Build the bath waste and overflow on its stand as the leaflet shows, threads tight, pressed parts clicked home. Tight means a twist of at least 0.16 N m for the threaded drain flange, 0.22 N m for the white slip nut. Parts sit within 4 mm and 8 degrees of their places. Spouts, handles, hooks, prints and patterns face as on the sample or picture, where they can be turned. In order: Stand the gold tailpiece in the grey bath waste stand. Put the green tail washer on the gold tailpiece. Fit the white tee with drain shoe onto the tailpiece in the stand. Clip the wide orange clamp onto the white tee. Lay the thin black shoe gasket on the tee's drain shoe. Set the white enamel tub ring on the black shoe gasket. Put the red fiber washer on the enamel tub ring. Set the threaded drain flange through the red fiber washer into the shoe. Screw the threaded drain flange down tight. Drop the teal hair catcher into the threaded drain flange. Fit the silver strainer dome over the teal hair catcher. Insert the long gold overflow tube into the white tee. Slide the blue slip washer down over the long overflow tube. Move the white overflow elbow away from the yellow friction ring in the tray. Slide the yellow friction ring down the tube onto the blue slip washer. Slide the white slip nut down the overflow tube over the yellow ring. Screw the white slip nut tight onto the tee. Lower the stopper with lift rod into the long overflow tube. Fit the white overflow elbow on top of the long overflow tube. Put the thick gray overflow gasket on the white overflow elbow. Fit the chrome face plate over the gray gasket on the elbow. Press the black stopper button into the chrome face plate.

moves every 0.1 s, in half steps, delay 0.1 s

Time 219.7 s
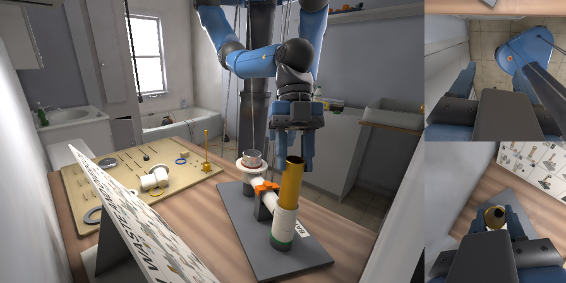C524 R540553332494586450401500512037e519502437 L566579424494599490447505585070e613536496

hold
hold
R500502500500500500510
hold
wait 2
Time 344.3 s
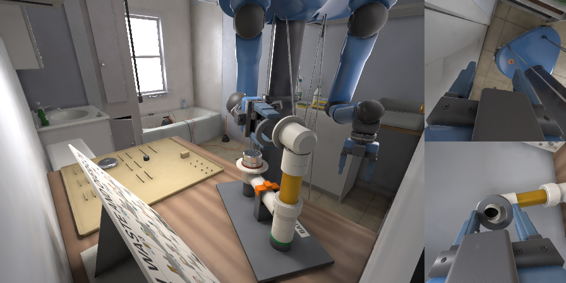C524 R532539348519507402498600507062e540561479 L627603401497599488424505564070e650560484

R516486491523502505500
R510492486512502504500
R507496483506500501500
R506498484
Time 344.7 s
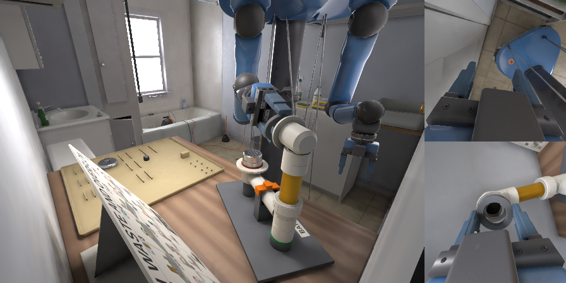C524 R536536346517525405494597524062e537563470 L627603401497599488424505564070e650560484

R504500488
R503502490500500500505
R501502494
hold
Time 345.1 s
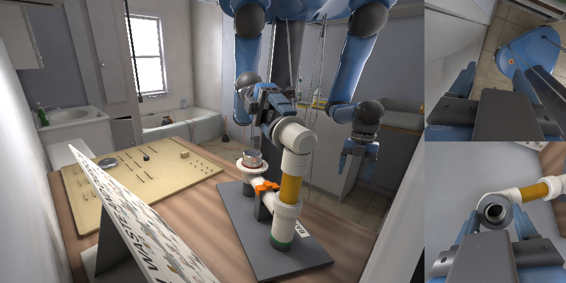C524 R537536343517526405494597525062e536563467 L627603401497599488424505564070e650560484

R500500500
hold
hold
hold
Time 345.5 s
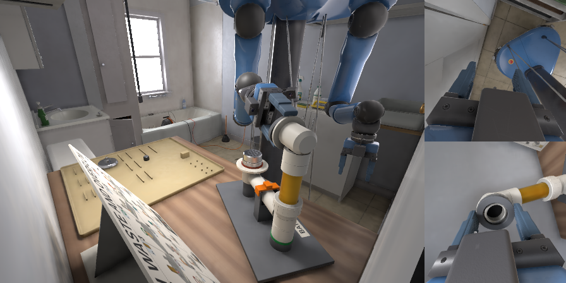C524 R537537343517526405494597525067e536563466 L627603401497599488424505564070e650560484

R502500499494500499500
R500502497489498498500
R500504497486498498500
R500502497485500496500
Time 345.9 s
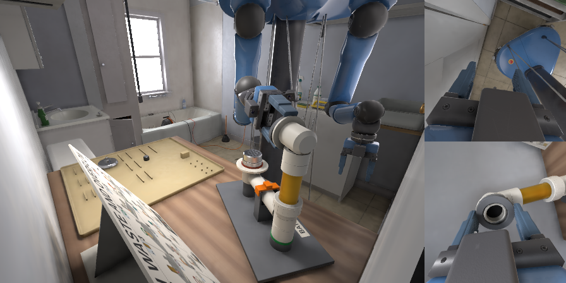C524 R537537343518520404495598520067e536563468 L627603401497599488424505564070e650560484

R502500496481500494500
R501502494479500495500
R501500494480500497500
R500500497485500496500
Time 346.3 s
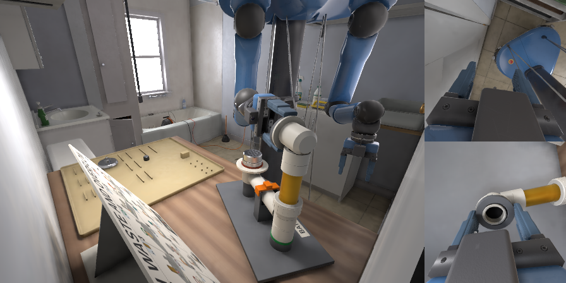C524 R537537342519506402498600506067e537563473 L627603401497599488424505564070e650560484

R499500498490500497500
hold
hold
hold
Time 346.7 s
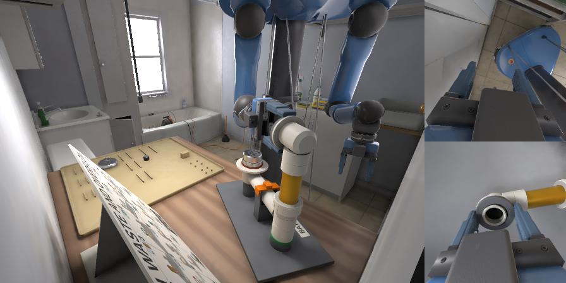C524 R537537341519500402500600500067e537562474 L627603401497599488424505564070e650560484

R501500502500500500510
hold
R500498500
hold
hold
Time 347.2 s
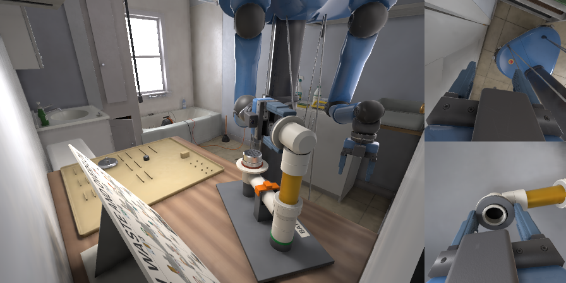C524 R537537341519500402500600500074e537562474 L627603401497599488424505564070e650560484

hold
R496500508
R487500519501500502500
R463502521504500502500
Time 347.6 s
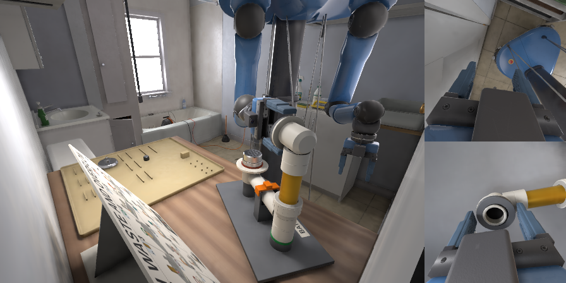C524 R537537342519500402500600500077e537562475 L627603401497599488424505564070e650560484

R432504514508500504500
R406508510512500506500 L498492497496500501500
R393512515516500508500 L491482491486498505500
R389514520517500510500 L483466483474496511500
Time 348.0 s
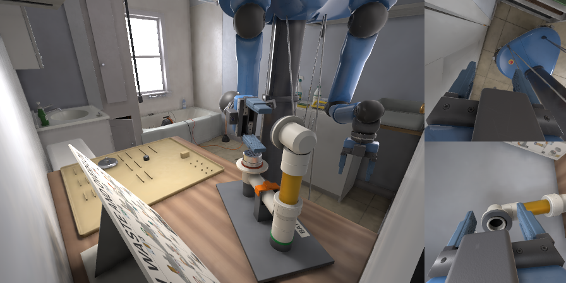C524 R523538346519506402497600505077e541562473 L627602401497599487424506564070e650560484

R389516527517500510500 L475448476461494518500
R390518531519500513463 L468434469454492525500
R389520534522500514500 L463424462449492531500
R391522536523500515500 L459420460447492535500
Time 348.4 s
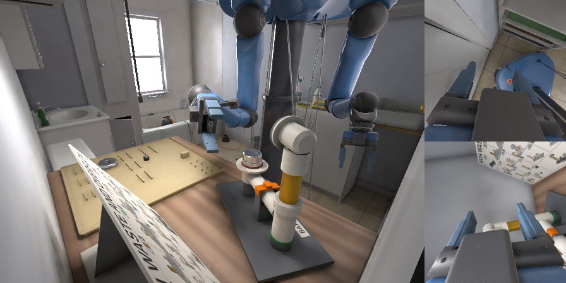C524 R498542351518520404488598518077e537564461 L622591395485591461419512558070e653556493

R392524537525500519500 L457422460449494539500
R391526540529500521500 L454426459450496540500
R391528543532500521500 L455428461452498544500
R393530546534498520500 L452424460460500548500
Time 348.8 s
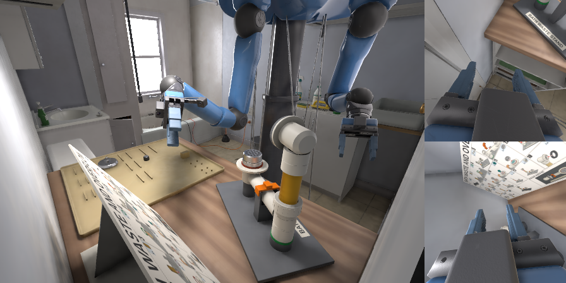C524 R474547360515540410475590536040e524563451 L612574386466562429414509549070e658551503

R395530550535498522500 L446418455471500552500
R395530552538498522500 L438416451485504552500
R396532554539498521500 L433418450500506549500
R397534556539498521500 L429424448514508544500
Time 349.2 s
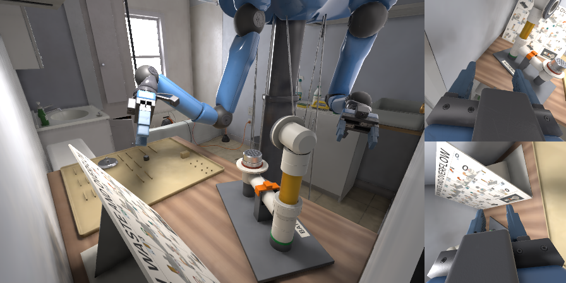C524 R450553372508564424460572557040e507558446 L600556377448528419414486550070e657553498

R400536559540498518500 L427428446523508540500
R402536562540498516500 L429436448535506529500
R406536564538498515500 L431448451549504517500
R410536564536498513500 L436456455556500507500
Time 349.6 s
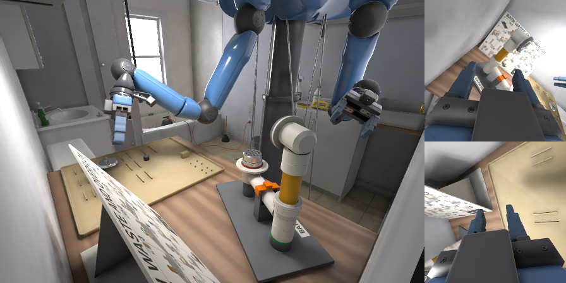C524 R428561385500584446451547574040e493552442 L584540365437525426426453548070e649562473

R414538566535498512500 L443464457559496497500
R416542569531498510500 L444470459560496492500
R422544570529498509500 L444474459560494487500
R427548574528498505500 L438474458555492488500
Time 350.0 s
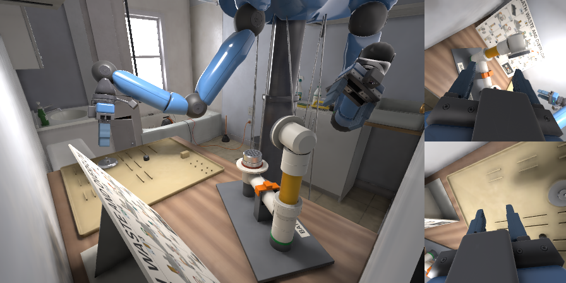C524 R409570400493595469446523581040e483545442 L570532355438554443425437521070e631560436

R435554581526496501500 L429472448541490496500
R444558584524496500500 L422476442528490502500
R462560581523498498500 L426492447523490501500
R479556571519498496500 L437504456522492497500
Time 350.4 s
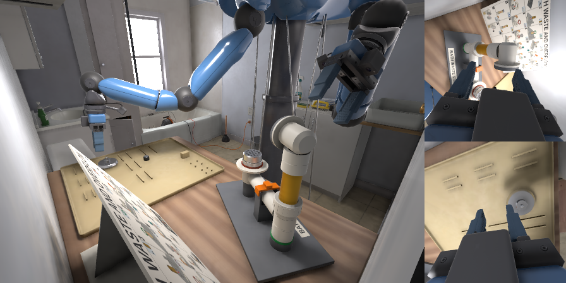C524 R394581418494599488444506582040e474539444 L555526343444573460422437494070e614545411

R495544552514498492500 L464510474520496493500
R503528532510498490500 L487510489516498491500
R503512515 L498506497
hold
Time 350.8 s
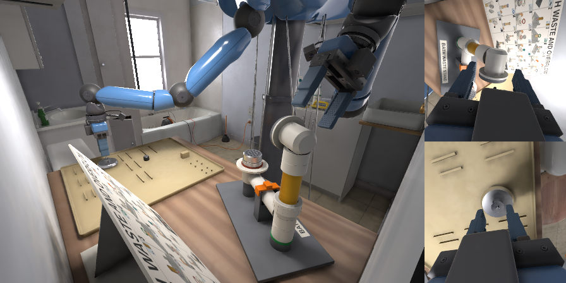C524 R392591430500600499442501582040e470536446 L545528337450581470420444481070e607535403

hold
L502498499500500500500
hold
R500500500 L500500500
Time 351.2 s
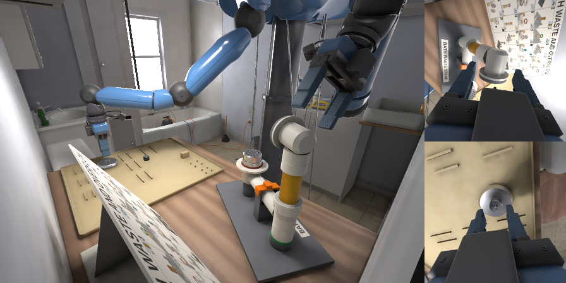C524 R392592431500600500442500582040e470535446 L545528337450582471419444481070e607535403

hold
hold
hold
L503500500
hold
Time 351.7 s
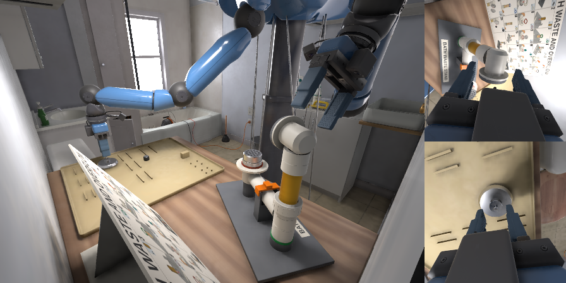C524 R392592431500600500442500582040e470536446 L545528337450582471419444481070e606535403

hold
R500514500
R498528501
R498530501
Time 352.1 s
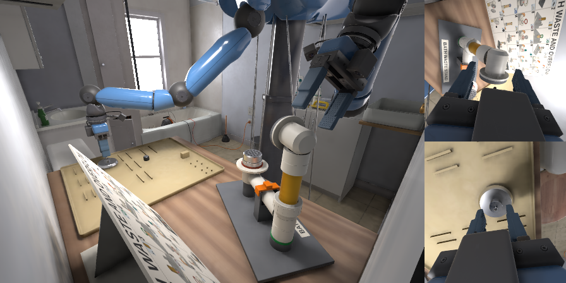C524 R392593431500600500442500582040e470536446 L546528337450582471419444481070e607535403

R500528500
R500522500
R500514500500500500460
R501506502
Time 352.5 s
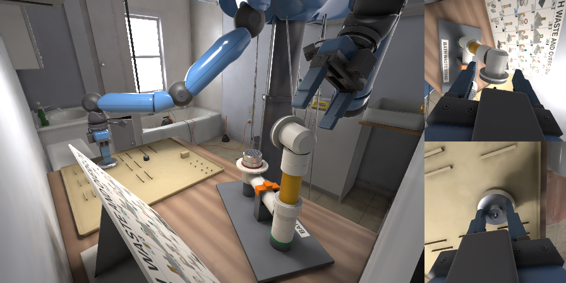C524 R392599431500600500443500582040e470535446 L546528337450582471419444481070e607535403

hold
hold
hold
hold
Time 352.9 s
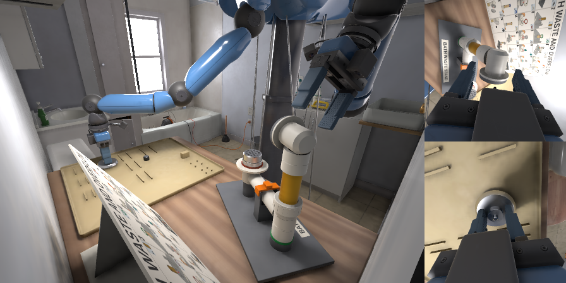C524 R392600431500600500443500582029e470535446 L546528337450582471419444481070e607535403

R500498500
R500486500
R500470497
R499452488498500504500
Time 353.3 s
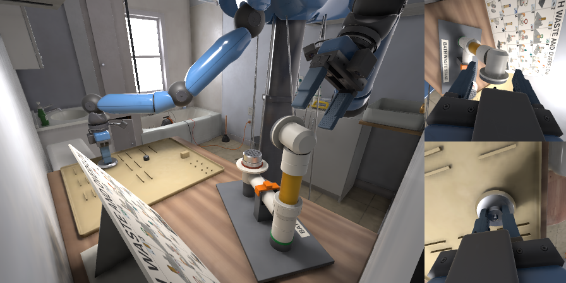C524 R392599431500600500443500582026e470535446 L546528337450582471419444481070e607535403

R496438473495500506500
R500430444489500508500
R505430418482500513500
R516438401479502515500
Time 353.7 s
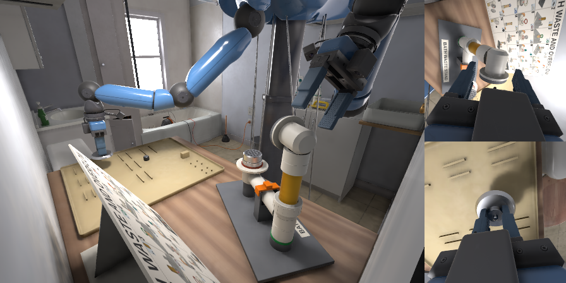C524 R391586424496600495443502582026e471536445 L546528337450582471419444481070e607535403

R526446395476502515500
R536452396475500513500
R546458396474500511500
R556462399470500509500
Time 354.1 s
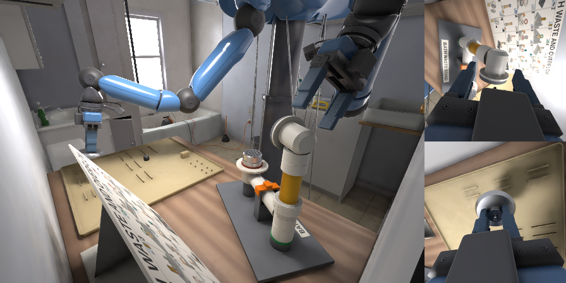C524 R397574401484596478443509581026e478541439 L546528337450582471419444481070e607535403

R562466404470500506500
R570466409472500505500
R577466411471500504500
R583466417468498500500
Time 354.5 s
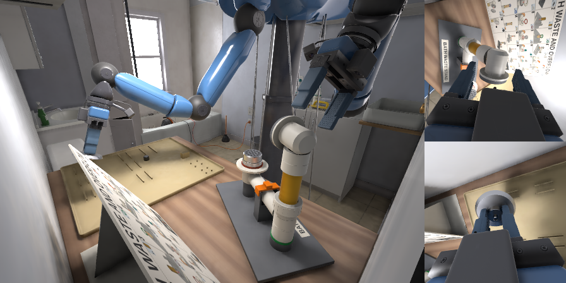C524 R411566379478588458442523578026e489548436 L546528337450582471419444481070e607535403

R587466422468498500500
R590464429469498498500
R594464436469498495500 L498500501
R599464442469496495500 L492508496501500494500
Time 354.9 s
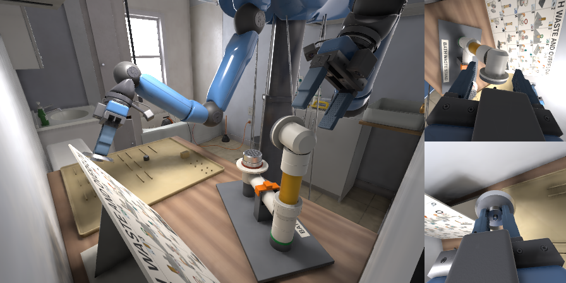C524 R430558362479576438441541570026e500554436 L546528337450582471419444481070e607535403

R603462449470496492500 L485518493502500489500
R605462455470496489500 L481522491502502489500
R609462460470494489500 L480524489502500489500
R612460467471494486500 L484522492502500489500
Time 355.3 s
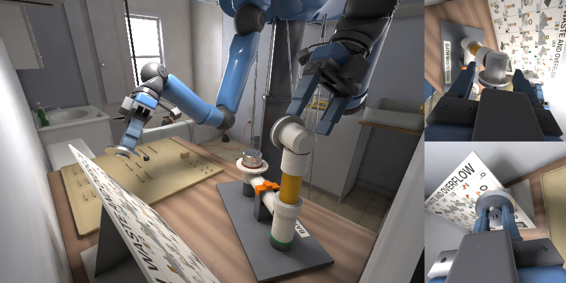C524 R453550350484561422443559557026e512559439 L543532335455585472416450481070e604533402

R613458476470494485500 L488522494502500489500
R613458483470492482500 L491520494502500489500
R613458491472490481500 L492516496501500492460
R614456498471490479500 L496510498502500496460
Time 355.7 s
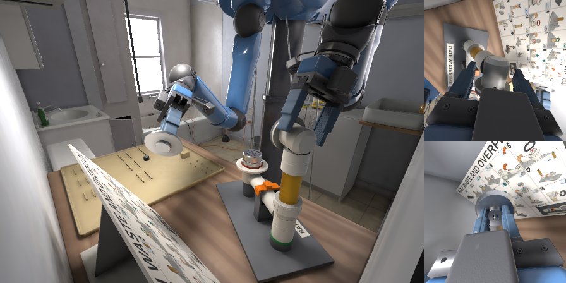C524 R478541344494543410449576540026e524562446 L540537333463589474412458480070e601530402

R614456505472488478500 L497502500500500500460
R615458514473488475500 L500500500
R614458522473486472500 L501500502500500500460
R605462531475484471500 L501498502500500500460
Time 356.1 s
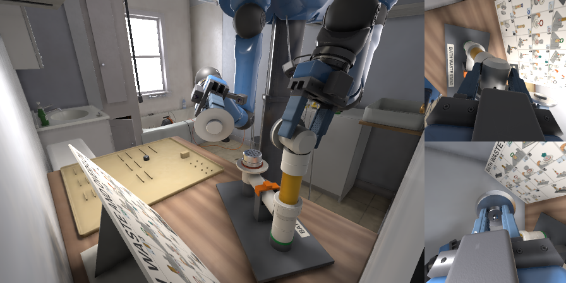C524 R504531345507523403461590518026e534564458 L539538333465590474411459480047e600529402

R592468533476486473500 L501498502500500500490
R570478529482488478500 L501500502500500500490
R545488522488490484500 L503500500502500499490
R523496511
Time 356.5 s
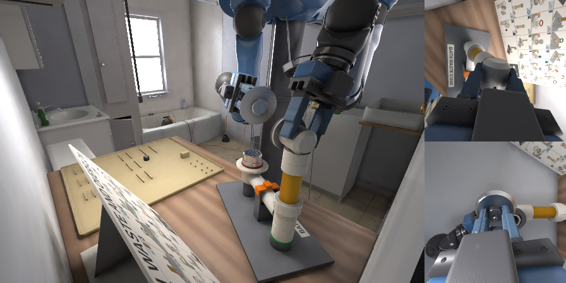C524 R524524351520503402479598499026e541562472 L539538333464590474411459480046e600529402

hold
hold
hold
hold
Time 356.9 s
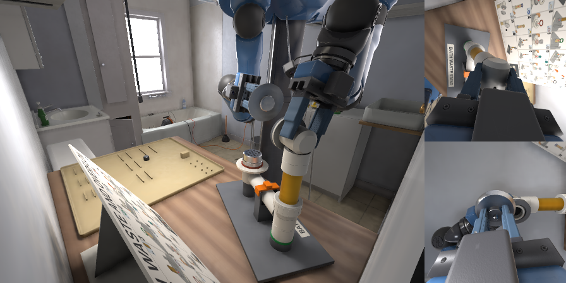C524 R527524353522500403483598496026e542562475 L539538333464590474411459480046e600529402

hold
R509514499
R519528496
R528540495
R531546495
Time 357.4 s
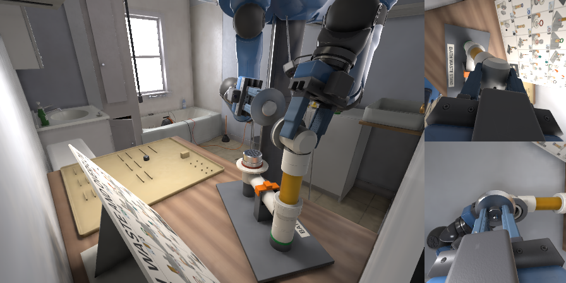C524 R529527352522500402483598496026e542562477 L539538333464590474411459480046e600529401

R528542495
R524532493
R517518486
R509506481
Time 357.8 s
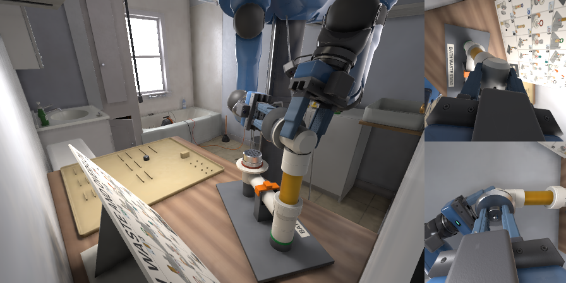C524 R535536351522500402483598496026e541560482 L539538333464590474411459480046e600529401

R504498482
R504498485 L501498502
R504498485 L501498504
R502500486 L500498507
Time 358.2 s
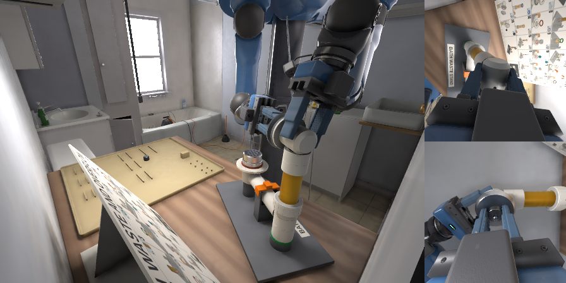C524 R537537347522500403483598496026e539561479 L539538333464590474411459480046e600529402

R504500485 L499500513
R503500480 L497500517
R504500478500500500500 L493500522
R503500473 L493500525
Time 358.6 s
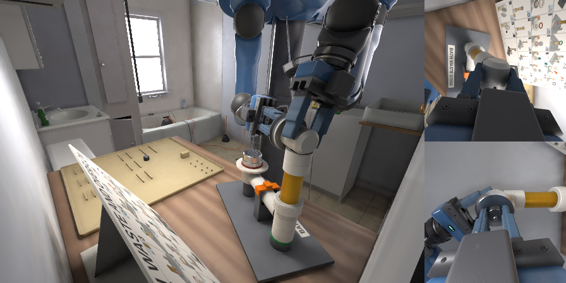C524 R537537346522500403483598496026e539562478 L540538332465590472411459478046e600530402

R504500475 L491500526
hold
hold
R503500483 L492502520
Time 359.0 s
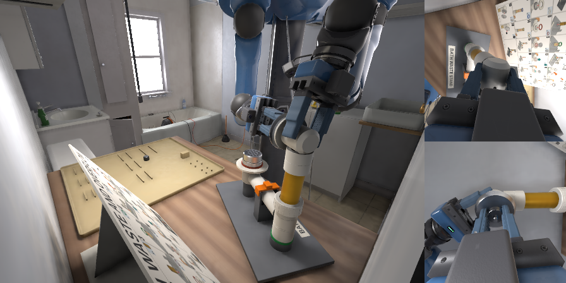C524 R537537345523500403483598496026e539562477 L540538332466589471411459478046e600530402

R501500492 L494502512
R500500497 L496500508
R500498503 L498500504
R501498504
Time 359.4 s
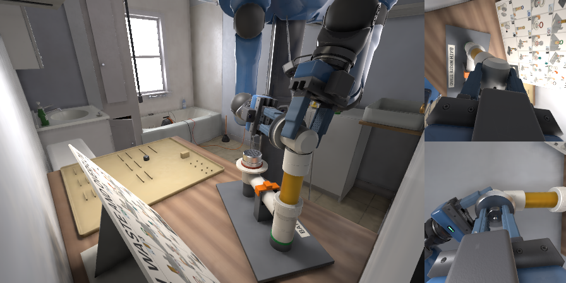C524 R537537346522500402483598497026e539562477 L539538333465590473411459479046e600530402

hold
R501498502
hold
R500498503
R498500511
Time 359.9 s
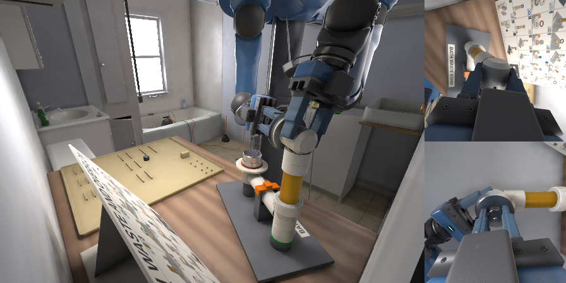C524 R537537346522501402483598497026e539562478 L539538333465590474411459479046e600529402

R496500518
R498500511 L503500498500500500500
R500500500
R501500494 L503500498
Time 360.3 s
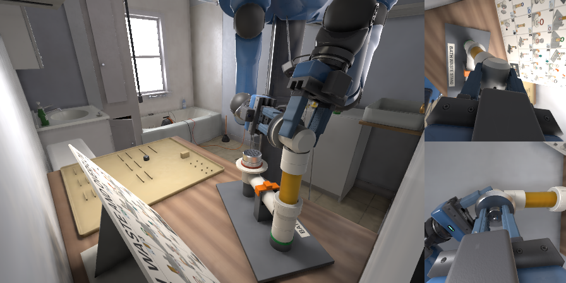C524 R537537347522500403483598496026e539561479 L539538334465590474411459480046e600530402

R502500489 L501500502
R502500486 L500498507
R503500483 L498500514
R502500479 L494500519
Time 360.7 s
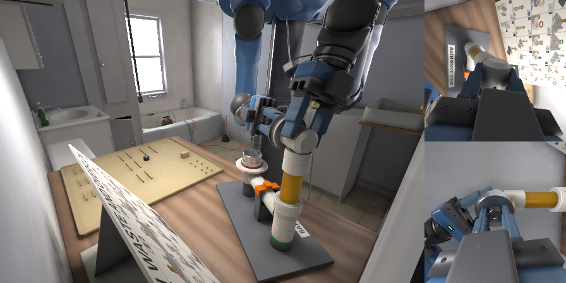C524 R537537346523500403483598496026e539562478 L539538333465590473411459479046e600530402

R504500475 L493500525
R504500470 L491502529
R505500465 L489502533
hold
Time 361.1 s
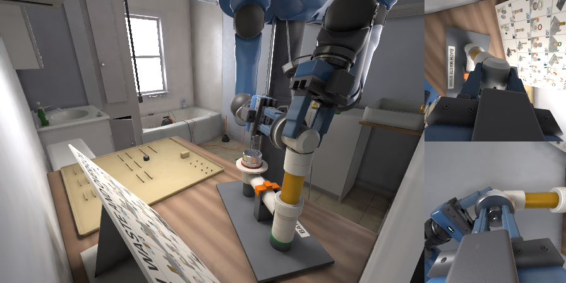C524 R537537345523500403483598495026e539562477 L540538332466589470412459478046e600530402

R500500500500500500500 L500500500500500500500
hold
hold
R502498499
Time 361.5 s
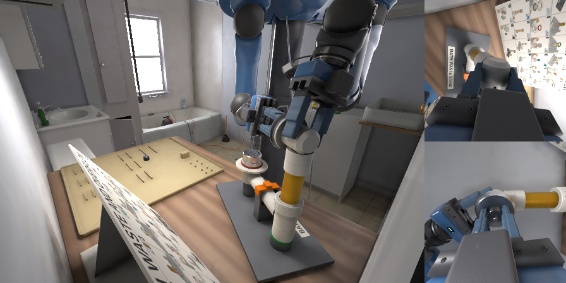C524 R538537345524500403483598496026e539562477 L540538332466589470412459478046e600531403

hold
L502498499
R500500500
R500500503497500500500 L500498503
R499500506497502500500 L498498504499502498500
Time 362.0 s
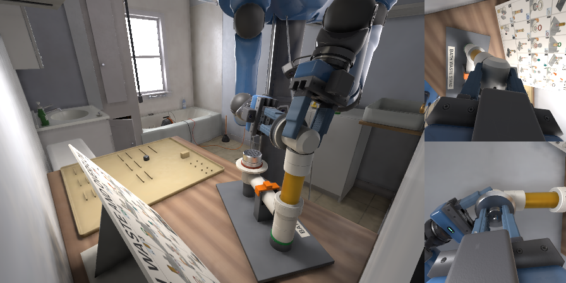C524 R537537345524500403483598496026e538562477 L540538332466589470412459478046e600530403

R496500508 L496498505
R497500510
R497500510 L501498502500500500500
R499500508 L502498499
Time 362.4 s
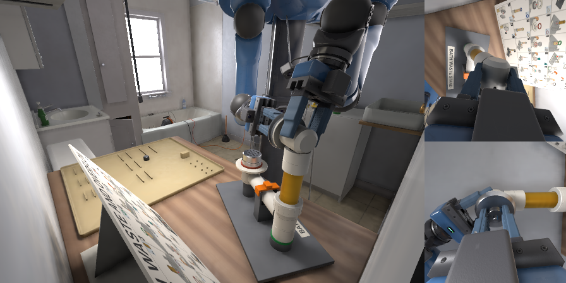C524 R537537346523499403483598495026e539561478 L539538333466589470411459479046e600531403

hold
hold
R501498502
R502498499500500500510
R500500500500500500509
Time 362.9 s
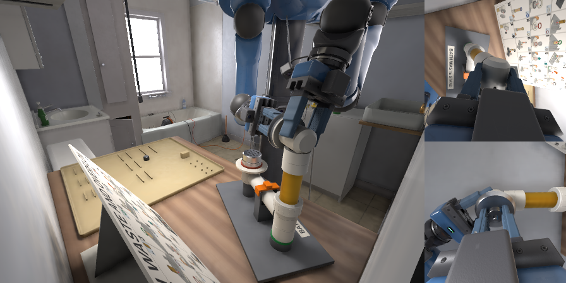C524 R537537346523499403483598495026e539561478 L539538333466589470411459479046e600531403

hold
hold
hold
hold
